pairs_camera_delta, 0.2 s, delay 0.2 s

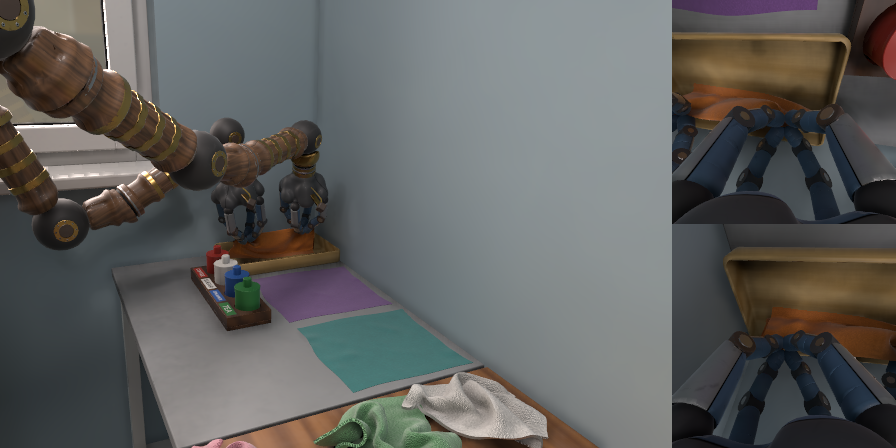R -92 6 1585, -6 77 64, -94 -25 22, 6, tips 0 -13 179, 11 -2 178, -1 13 178, -12 2 178. L -237 30 1518, 7 86 51, -30 51 -81, 8, tips 0 15 177, 13 1 177, -1 -13 177, -13 0 177. Base. Camera 1341, 3 -95 -30

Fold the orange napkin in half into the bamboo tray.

R: position x=+6 y=+17 z=-9 rotation rx=-2.8 ry=+0.3 rz=-1.3 grip=-6 thumb thumb_x=+0 thumb_y=+4 thumb_z=-3 index index_x=-5 index_y=+2 index_z=-2 middle middle_x=+1 middle_y=-7 middle_z=-3 ring ring_x=+6 ring_y=-2 ring_z=-3 | L: position x=+5 y=+14 z=-7 rotation rx=-3.5 ry=+0.1 rz=-0.8 grip=-8 thumb thumb_x=+0 thumb_y=+0 thumb_z=+0 index index_x=-3 index_y=-1 index_z=-2 middle middle_x=+1 middle_y=+2 middle_z=-1 ring ring_x=+2 ring_y=+0 ring_z=-1 | base forward=+0 left=+0 turn_left=+0.0
